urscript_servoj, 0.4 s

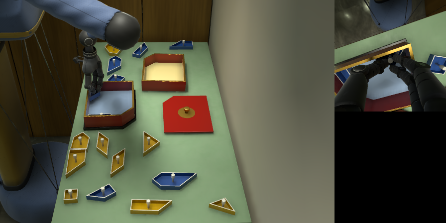R joints 78 32 -121 136 -70 -34 122, 384 -135 878, 1 0 -100, 37 93 0, 3, tips 0 -14 177, 15 15 178, -15 9 177. Torso joints 882. Base. Camera 633 -1665 1955, 5 78 -62, 100 -5 2
servoj([1.3654, 0.5561, -2.1112, 2.3690, -1.2218, -0.5910, 2.1361])
rq_move(249)
set_thumb([0.000, -0.014, 0.177])
set_index([0.015, 0.015, 0.178])
set_middle([-0.015, 0.009, 0.177])
set_torso([0.882])
set_base([0.000, 0.000, 0.0000])

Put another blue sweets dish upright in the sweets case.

servoj([1.3506, 0.5572, -2.1278, 2.3510, -1.1960, -0.6130, 2.1097])
rq_move(255)
set_thumb([0.000, -0.012, 0.175])
set_index([0.015, 0.011, 0.177])
